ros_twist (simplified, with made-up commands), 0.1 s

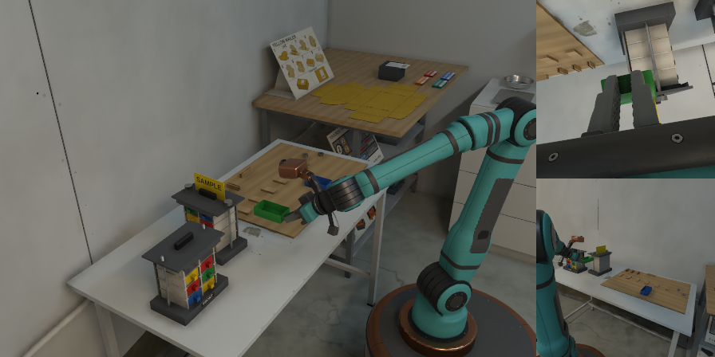R 559 111 189, 74 -29 -61, 37 93 0, 13. Base. Camera 349 1400 1045, 18 -86 -48, -98 -20 -2

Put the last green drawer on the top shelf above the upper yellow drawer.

twist: {linear: {x: 0.055, y: 0.245, z: -0.015}, angular: {x: 0.00, y: 0.00, z: 0.00}}
gripper: {position: 0.000}
cmd_vel: {linear: {x: 0.000, y: 0.000}, angular: {z: 0.00}}
